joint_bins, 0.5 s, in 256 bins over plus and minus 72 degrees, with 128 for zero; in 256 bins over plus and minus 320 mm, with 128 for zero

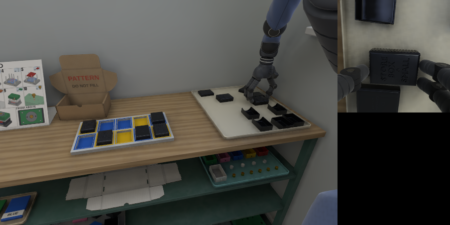R joints 45 136 -137 93 -9 27 55, -338 -902 35, 0 0 -100, 100 -3 0, 77, tips 0 -50 177, 15 49 178, -15 49 178. Torso joints 736. Base. Camera 337 -80 498, -20 -85 -49, -97 24 -2

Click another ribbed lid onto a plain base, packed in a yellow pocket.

127 129 129 129 128 129 128 96 128 139 126 128 120 127 128 120 126 128 128 128 128
